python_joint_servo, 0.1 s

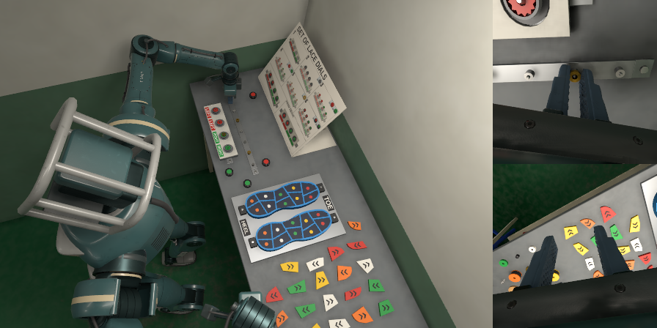R joints 129 63 -97 115 -62 107 -124, 350 -270 311, 0 0 -100, 0 100 0, 44. L joints 54 96 -75 90 94 -69 -6, 317 591 23, 0 0 -100, 0 100 0, 13. Torso joints 410. Base. Camera 317 -295 1156, 4 45 -89, 100 -4 3
right.servo_j([2.248, 1.096, -1.693, 2.014, -1.075, 1.863, -2.166])
right.gripper.move(0.044)
left.servo_j([0.935, 1.683, -1.306, 1.575, 1.637, -1.205, -0.112])
left.gripper.move(0.013)
torso.move(0.410)
base.move(0.000, 0.000, 0.000)

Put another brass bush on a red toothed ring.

right.servo_j([2.248, 1.097, -1.693, 2.015, -1.075, 1.863, -2.167])
left.servo_j([0.949, 1.706, -1.283, 1.600, 1.641, -1.242, -0.106])
left.gripper.move(0.010)
